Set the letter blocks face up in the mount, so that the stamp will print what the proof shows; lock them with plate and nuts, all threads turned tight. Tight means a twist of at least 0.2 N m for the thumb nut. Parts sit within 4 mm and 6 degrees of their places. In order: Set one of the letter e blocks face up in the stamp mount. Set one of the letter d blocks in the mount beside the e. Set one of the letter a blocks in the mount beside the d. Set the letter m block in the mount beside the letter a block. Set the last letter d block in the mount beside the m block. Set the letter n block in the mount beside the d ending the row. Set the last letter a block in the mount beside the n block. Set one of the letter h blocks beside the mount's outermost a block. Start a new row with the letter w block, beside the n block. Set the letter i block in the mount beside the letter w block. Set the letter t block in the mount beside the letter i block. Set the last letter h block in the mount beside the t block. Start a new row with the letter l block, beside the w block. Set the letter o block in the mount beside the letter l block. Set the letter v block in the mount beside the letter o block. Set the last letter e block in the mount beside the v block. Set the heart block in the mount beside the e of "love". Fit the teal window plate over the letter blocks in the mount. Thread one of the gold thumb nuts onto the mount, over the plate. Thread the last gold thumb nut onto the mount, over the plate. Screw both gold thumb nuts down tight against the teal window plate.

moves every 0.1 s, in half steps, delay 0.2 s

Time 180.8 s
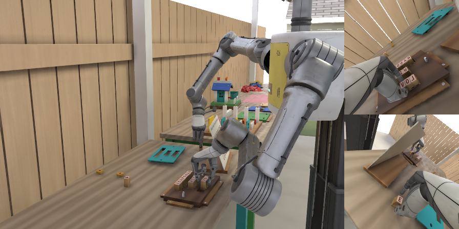C512 R534627656501600500488500401020t514526634i517577635m506547580r489544571e577501684 L528625536500600500592500461010t516468634i517433635m507451568r489454560e551589438

Rt500501500i499500500m500500501r500500501 L503500497t500501500m500500501
Rt499496501i499503501m500500502 Li499498500m500501506r500502505
Rt500500501i500500501 Lm500502508r500503507
Rt501503500i500496500 Lt500501500m500501507r500502507
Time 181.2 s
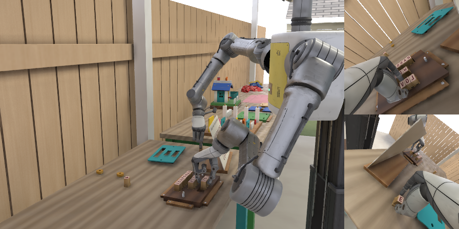C512 R535627656500600500487500401016t515529634i516574635m507547580r489544571e577502684 L528625536500600500592500461012t515469634i517431635m507452569r489454561e551589438

Rt501506500i500494500 Li500499500m500500504r500500504
Rt501506500i500494500 Li500499500
R501498498i500495500
Rt501504500i501494500
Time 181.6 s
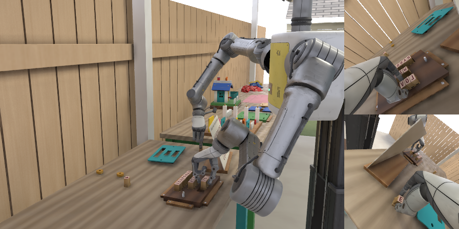C512 R535627656500600500487500401009t516533634i516570636m507547580r489544571e577502684 L528625536500600500592500461013t515470634i517429635m507453577r489456569e551589438

Rt500502500i500498500 Li499498501
Rt500504499i500495499
Rt501509497i501491497m500500497r500500497
Rt501512496i502488496
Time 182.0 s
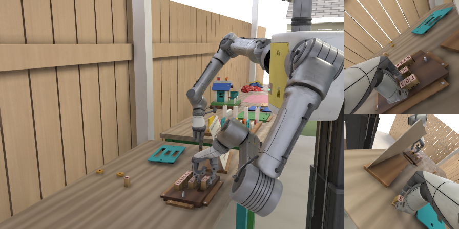C512 R535627656500600500487500401007t516534635i516568636m507547580r489544571e577502684 L528625536500600500592500461013t515470634i516429636m507453577r489456569e551589438

R500496494t501511496m500500496r500500497 L501496498
R486482482t501512496i502488496m500500497r500500497 L501484498i500499500
R469464462t501512497m500500497r500500497 L501466498i500500499
R443434429502498501500t501512497m500500497r500500497 L500436497m499500501e472488513
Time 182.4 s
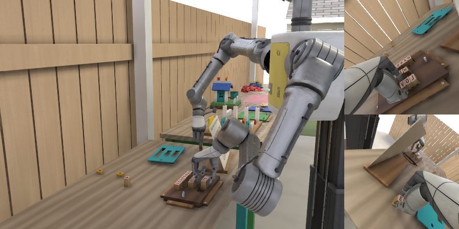C512 R533626655500600500487500401005t516535634i517566635m507547576r489544567e577501684 L528624536500600500592500461014t515470634i516428636m507453577r489456569e551589439

R427416398502494501500 L498416493i500501500m499500502r500500501e463480515
R440430386500484500500t501512497m500500497r500501497 L483430477500502500500r500500502e467472492
R469460384499474502500e439488478 L465460455m500500502e479464457
R491484380499466502500t501512497m500500497r500501497e426500472 L439486427500506500500t500500501
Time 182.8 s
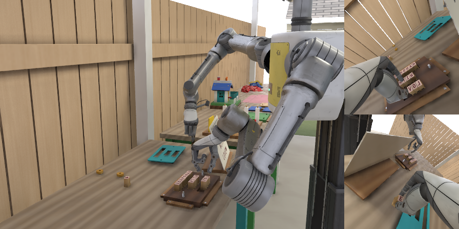C512 R522613640500600501491501400006t516535634i517566635m507547573r489544564e574496683 L527611535500600500592500460013t515470634i516428635m507453578r489456569e546587440

R498492373500462500500t501513497m500500497r500501498e416504466 L419496407500508500500r500500501
R502498368500460500500e404510455 L405498390500508500500
R502498371500460500500t501512497m500501498r500502499e397510444 L401498386500508500500
R505498374500460500500t501512496e398512437 L401498386502508501500
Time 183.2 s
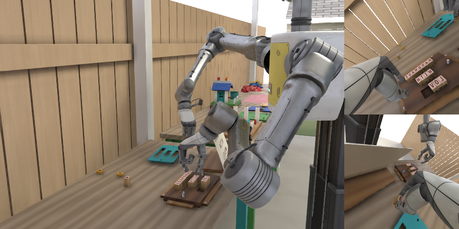C512 R519611612500600501519501402006t516535635i517566635m507547569r489545561e554495674 L511608517501600500590499456013t515470635i516428636m507453580r489456571e545572418

R506498375497460500500e399514427 L402498387502508501500
R508498376497460500500e401514418 L411498398502506501500
R508498379499460502500e406516410 L425498413502504501500
R509498380500460500500e411520401 L450498442502504501500
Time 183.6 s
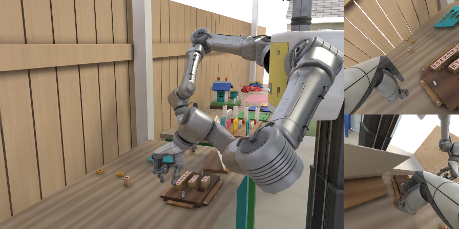C512 R520611586500600501546501411006t516535634i517566635m507548568r489547560e533497659 L490608494501600500587499451013t515470635i516428636m507453580r489456571e549552401

R511500382500460500500e420524397 L475498468
R511498385499460502500e430526395 L494496489499500502500
R516498388497460500500e438528392
R519498391498460499500 L503500503
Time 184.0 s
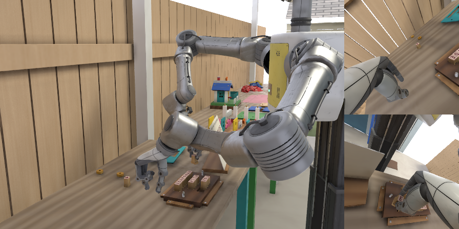C512 R521611564500600501567501426006t516535634i517566635m507548568r489547560e519499644 L483608486501600501586500449013t515470635i516428636m507453580r489456571e550547397

R519500394500462500500
R519506405499464502500e465532397
R516512421497470500500e474532411
R512516447497480500500e485528439
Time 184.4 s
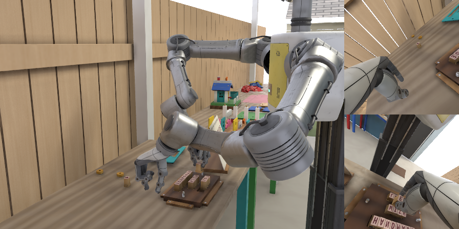C512 R525611539500600501587501451006t516535634i517566635m507548568r489547560e506506615 L483608486500600500586500450013t515470635i516428636m507453580r489456571e550547397

R505516473500490500500e492524469
R502508491
hold
R503500503499500502500
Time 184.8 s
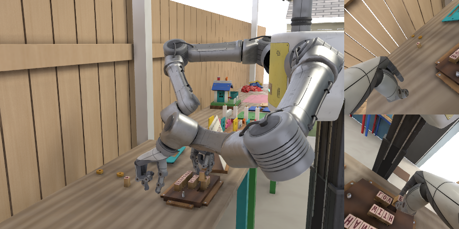C512 R526614531500600501591500460006t516535634i517566635m507548568r489547560e504510606 L483608486500600500586500450013t515470635i516428636m507453580r489456571e550547397

hold
R502498501
hold
hold
R502498504 L502498504
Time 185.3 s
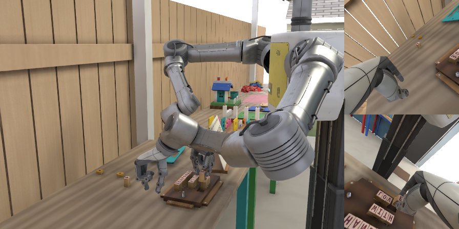C512 R526614531500600501591501460006t516535634i517566635m507548568r489547560e504510606 L483608486500600500586500450013t515470635i516428636m507453580r489456571e550547397

R502498507 L503496505
L503496505
R502500504
hold
hold
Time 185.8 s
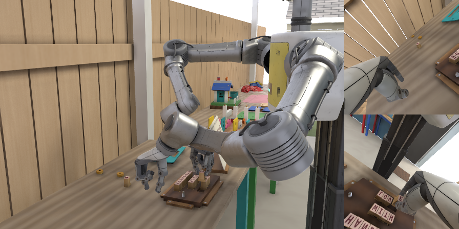C512 R525614531500600501591501460006t516535634i517566635m507548568r489547560e504510607 L483608486500600500586500450013t515470635i516428636m507453580r489456571e550547397

R503504500500500503500 Lt500502500i500498500
R503510500503500505500 Lt499505500i500495500
R503520500503500508500 Lt499507500i500493500
R506526500504502511500
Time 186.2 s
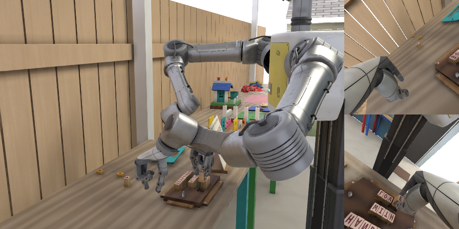C512 R525615531498600501591502460006t516535634i517566635m507548568r489547560e504510606 L483608486500600500586500450015t515471635i517427636m507453580r489456571e550547397

R506526502503500508500
R506520502502500507500
R503516503
R503512503500500503500
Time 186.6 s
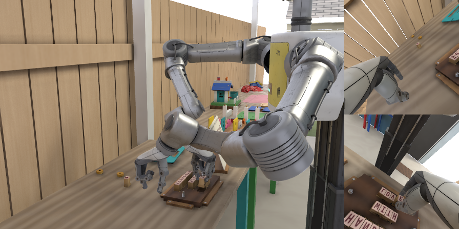C512 R526620531493600504591508460006t516535634i517566635m507548568r489547560e504510602 L483608486500600500586500450024t514477635i517421636m507453580r489456571e550547397

R504508501
R507502501e499500492
R508500499
hold
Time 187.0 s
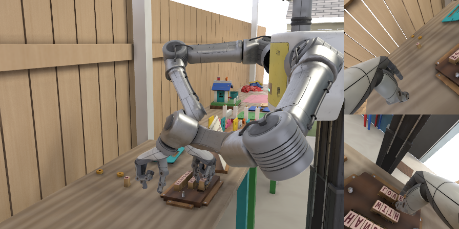C512 R526623531491600504591510459006t516535634i517566635m507548568r489547560e503511601 L483608486500600500586500450024t514477635i517421636m507453580r489456571e550547397

R502502501497500495500
R496504505495500488500
R496506507493500486500
R498504509495500490500
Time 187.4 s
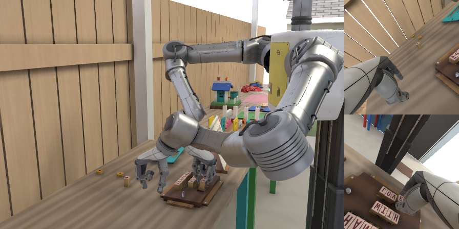C512 R526623531494600503591507459006t516535634i517566635m507548568r489547560e503512601 L483608486500600500586500450024t514477635i517421636m507453580r489456571e550547397

R499502507497500495500
R502502504
R502504501
R502504501
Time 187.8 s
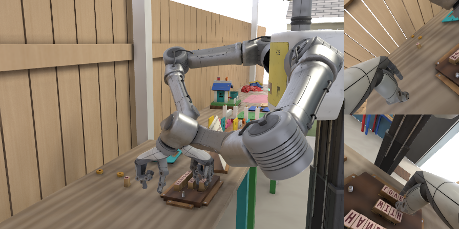C512 R526624532500600500591500459006t516535634i517566635m507548568r489547560e504518606 L483608486500600500586500450024t514477635i517421636m507453580r489456571e550547397

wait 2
Rt501506499i501494499
R503498503t500499500i500499500
Ri500501500
R504498501
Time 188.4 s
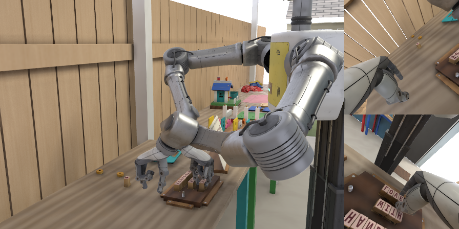C512 R526625532500600500591500459007t516535634i517567636m507548568r489547560e505519606 L483608486500600500586500450024t514477635i517421636m507453580r489456571e550547397

R506498500t500499500i500501500
R506496500
R506484500t500497500i500503500
R504466501e497472500
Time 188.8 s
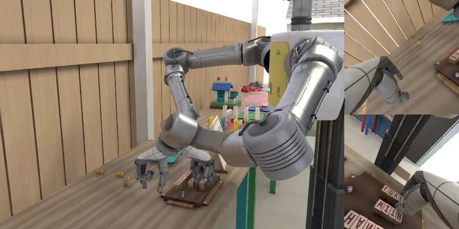C512 R526625532500600500591500459009t516533634i517568636m507548568r489547560e504518605 L483608486500600500586500450024t514477635i517421636m507453580r489456571e550547397

R503430503m500499503r500499503 L499498510501494498500
R501398508500502500500t500499500m500499507r500497506 L494498522504484498500
R499378528500510500500m500498508r500497507e513412554 L483498549507460498500
R499378552501518498500m499500507r500498507e525406575 L471500578511436496500
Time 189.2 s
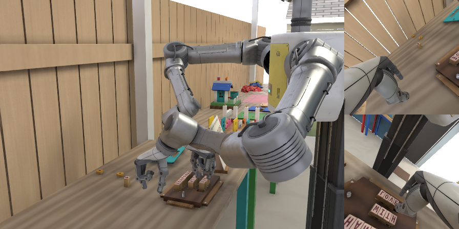C512 R526615532500600500591500459013t515530634i517571636m507547570r489546562e504512606 L483608487501600501588500452024t514477635i517421636m507453580r489456571e549548398

R497396585501528498500m499500505e542416606 L460504606517416496500
R493420614501538498500r500500503e564430636 L454510622520402499500
R493456632498546499500m500501502e580454645 L454518630520394504500
R492482637498548499500e591470642 L456524632519392509500
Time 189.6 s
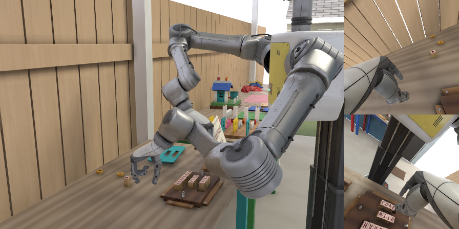C512 R525592544499600500584501446013t515530634i517572636m507546578r489543570e509493622 L476609504501599512600499498024t514477635i517421636m507453580r489456571e542564414

R493496635501548498500e597484628 L457530630518394513500
R494500634503548500500e605490617 L460530627515396516500
R493500632503548500500e613492605 L466530617511404518500
R493500629501546498500e616496592 L471526602507420517500e494478689
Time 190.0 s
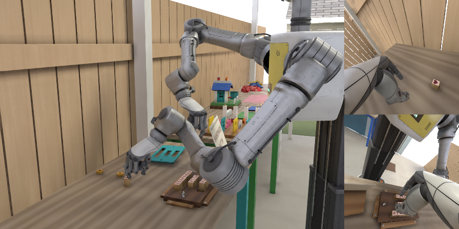C512 R523588575500600500557500418013t515530634i517572636m507547580r489544571e534484657 L463615534480596520568499573024t514477635i517421636m507453580r489456571e534584467

R495498615501542498500e605500571 L483518568504446511500e489468624
R495498597503536500500e588500551 L491508535502470507500e487470566
R497498561503524500500e556502530 L498504506502488504500
R499498528502512501500e528500514 L500500497
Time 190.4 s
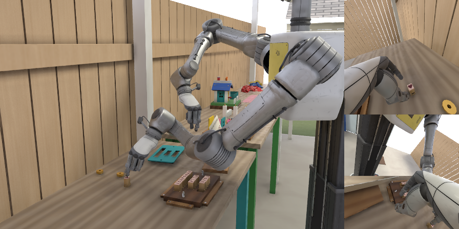C512 R522588598500600499533499405013t515530634i517572636m507547580r489544571e552484671 L458619549466593512534500594024t514477635i517421636m507453580r489456571e533581492

R501498508
hold
R500498500
R501498498
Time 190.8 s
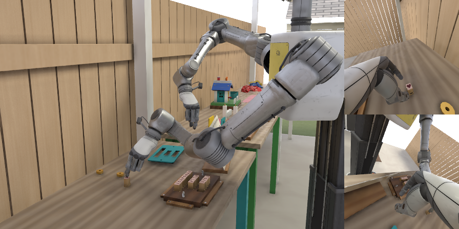C512 R521588605500600500525500403013t515530634i517572636m507547580r489544571e561483675 L458619549465593512531500595024t514477635i517421636m507453580r489456571e532580495

hold
hold
R502498494 L502498494
R504498493 L501496493
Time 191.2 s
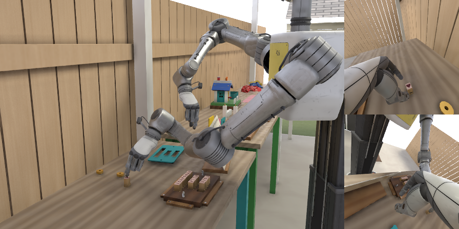C512 R521588605500600500525500403013t515530634i517572636m507547580r489544571e561483675 L458619550465593512531500595024t514477635i517421636m507453580r489456571e532580495

R504498493 L501496493
hold
hold
hold
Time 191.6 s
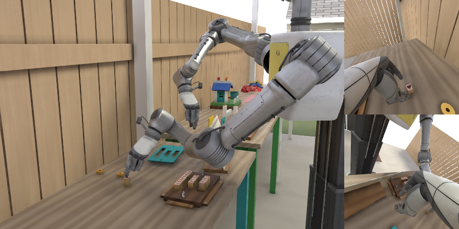C512 R521588604500600500525500403013t515530634i517572636m507547580r489544571e561483675 L458619549465593512531500595024t514477635i517421636m507453580r489456571e532580494

L498506499t501496500i500504500
L494514500t501493499i500504499e489488504
L487526502500502500500t501489498i500509498m500500497r500500497e482482503
L480532501t500499500i500501500m500500501r500501500e479478503
L486530501t499503501m500500501r500500501e483480504
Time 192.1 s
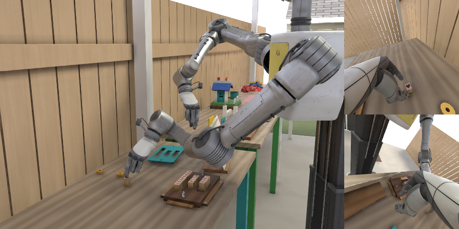C512 R521588604500600500525500403013t515530634i517572636m507547580r489544571e561483675 L456622549465593511531500595015t515470634i517426635m507453579r489456571e530578494

L496518499e490488502
L504508498t500502500e497496500
Le499498502
hold
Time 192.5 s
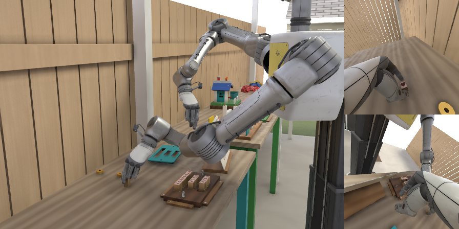C512 R521588604500600500525500403013t515530634i517572636m507547580r489544571e561483675 L454627550465593512532500595018t515473635i517425635m507453580r489457572e528576495

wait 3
L501498498
hold
hold
Rt500499500i500501500 Lt500498500i499502500
Rt499495500i499504500 Lt501495500i500505500
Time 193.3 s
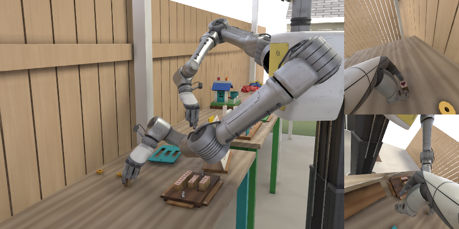C512 R521588604500600500525500403013t515530634i517572636m507547580r489544571e561483675 L454627550465593512532500595018t515473634i517425636m507453580r489456572e528576494

Rt499492500i499507500 L501498498i500505500
Lt501496500i500506500
Lt501496500i500505500
Rt500499500 Li500506500
Lt501496500i501506500
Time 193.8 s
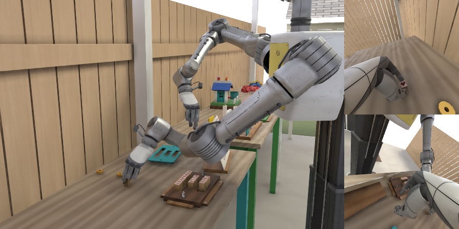C512 R521588604500600500525500403023t514523634i516578636m507547580r489544571e561483675 L454627550465593512532500595011t515468634i517430636m507453580r489456572e528576495

Lt500498499i500504499r500500499
Lt501493498i501507497m500500498r500500498
Lt501489497i502511496m500500496r500500497
L503494500t501488497r500500497
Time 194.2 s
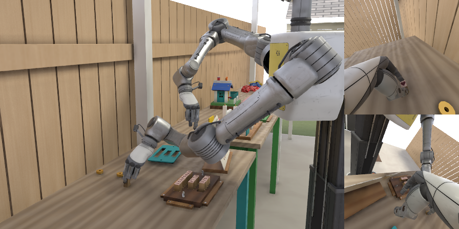C512 R521588604500600500525500403025t514522634i516579636m507547580r489544571e561483675 L454627550465593512532500595007t516467635i517434636m507453580r489456571e528576495

L503482500t501488497m500500497r500500497
L503464497502502501500t501488497m500500497r500500497
L509434492500506500500t501488497m500500497r500500497
L523414489500514500500t501489497m500500497r500499497
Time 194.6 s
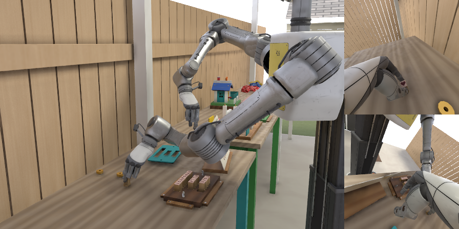C512 R521588604500600500525500403025t514522634i516579636m507547580r489544571e561483675 L454625550465593512532500595006t516466634i518435635m507453576r489456567e527575494

L553428480500536500500t501489497m500500497r500499497e490506417
L584460465499560502500e503520372
L612486452499580502500t501489497m500500497r500499497e518522337
L630496446500592500500e528510320
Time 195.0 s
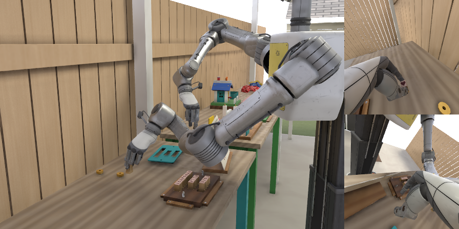C512 R521588604500600500525500403025t514522634i516579636m507547580r489544571e561483675 L459612549466593517544500590006t516466634i518434635m507453572r489455564e526576484

L637500447501596498500e532488318
L640502450500598497500t501489497m500499498r500499499e536466323
L640500450498600499500e539444332
L639502451500598497500e540430346
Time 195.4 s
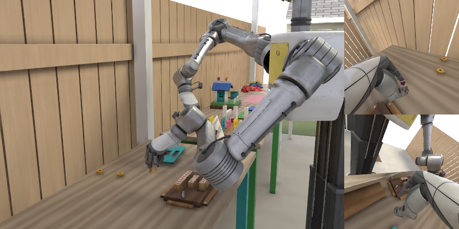C512 R521588604500600500525500403025t514522634i516579636m507547580r489544571e561484675 L484610539481592533587501549006t516466634i518434635m507453569r489455561e531578449

L626508457500590497500e537428370
L607516463501576496500e532436400
L572518476503552497500e523456438
L540516485501530498500
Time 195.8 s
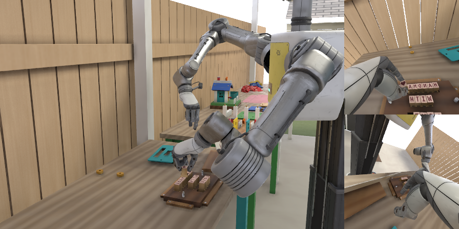C512 R521588604500600500525500403025t514522634i516579636m507547580r489544571e561483675 L512611530505593536599501484006t516466634i518434635m507452568r489454560e539566419

L517512493
hold
hold
L503498497501500498500
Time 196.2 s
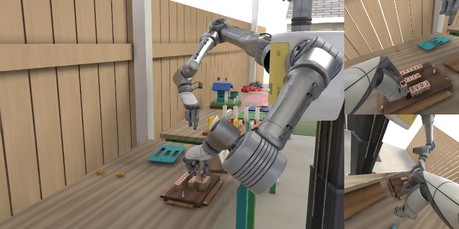C512 R521588604500600500525500403025t514522634i516579636m507547580r489544571e561484675 L523614527514593534592501460006t516466634i518434635m507452568r489454560e542561411

hold
hold
hold
hold
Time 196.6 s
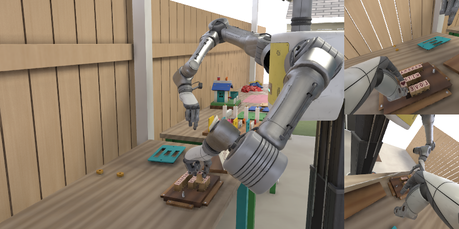C512 R521588604500600500525500403025t514522634i516579636m507547580r489544571e561483675 L523614526515593534592500460006t516466634i518434635m507452568r489454560e543560410

L502500501
R502498501
hold
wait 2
L504500498500498500500
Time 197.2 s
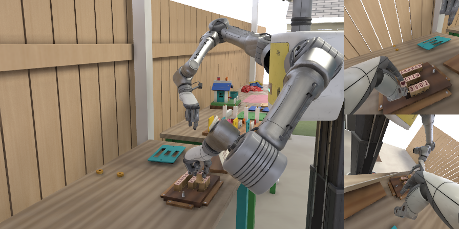C512 R521588604500600500525500403025t514522634i516579636m507547580r489544571e561484675 L523615527515593534592500460006t516466634i518434635m507452568r489454560e542561411

L505500497499496502500
L507506495500496503500
L505512497503498505500
L505522497505500510500
L507528498504500511500
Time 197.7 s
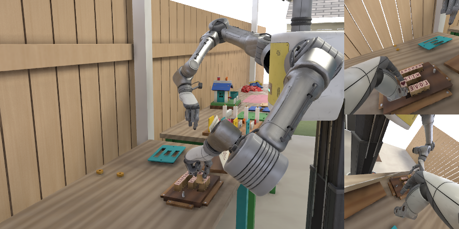C512 R521588604500600500525500403025t514522634i516579636m507547580r489544571e561484675 L523615526513593534592501462006t516466634i518434635m507452568r489454560e544562411

L506528500503500508500
L504522501505500507500
L503516500
L504514498
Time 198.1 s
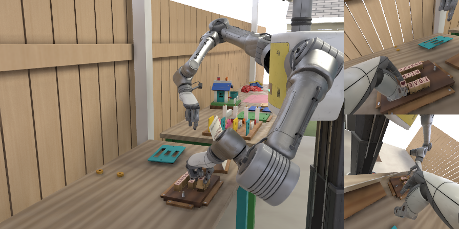C512 R521588604500600500525500403025t514522634i516579636m507547580r489544571e561484675 L524621527507593537592508462006t516466634i518434635m507452568r489454560e551568410

L504508498
L505502497
L507500495t503488497i501510497e496496499
hold
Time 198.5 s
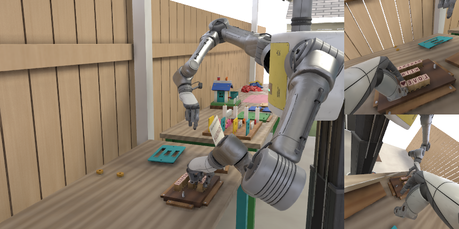C512 R521588604500600500525500403025t514522634i516579636m507547580r489544571e561484675 L524623527506592538592510462006t516466634i518434635m507452568r489454560e553570410

L501502498497500495500
L499502502494500489500
L496504505495500488500
L496504505495500490500
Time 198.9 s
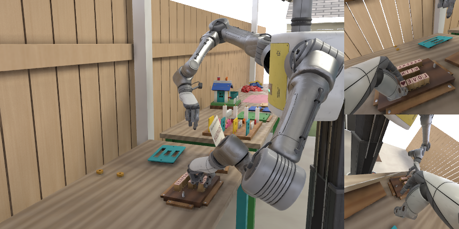C512 R521588604500600500525500403025t514522634i516579636m507547580r489544571e561484675 L525624526508593537592507462006t516465634i517434636m507452568r489454560e550568411

L499502502497500495500
L500500500
L500502500
L501504498
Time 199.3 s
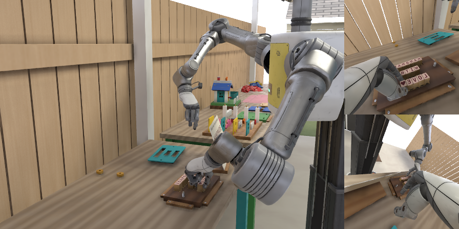C512 R521588604500600500525500403025t514522634i516579636m507547580r489544571e561484675 L524625527514593534592500462006t516465634i517434636m507452568r489454560e547567412

hold
Lt503490497
hold
hold
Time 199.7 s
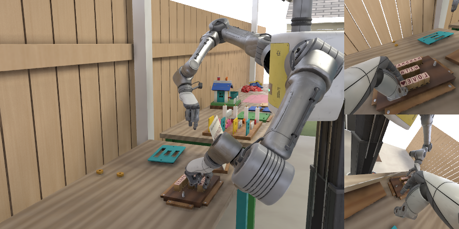C512 R521588604500600500525500403025t514522634i516579636m507547580r489544571e561484675 L524625527514593534592500462006t516465634i517434636m507452568r489454560e547568412

R501484498t501504500i500495500 Lt501495499i500506499
R501464498t501506500i500493500 L503498500t500500501i500500501
R501428498500502500500 Lt500501500i500499500
R500400500500504500500t501505500e544466507
R493396508501518498500t500503499i500494498e556466509 L504498498t500500499i500499499
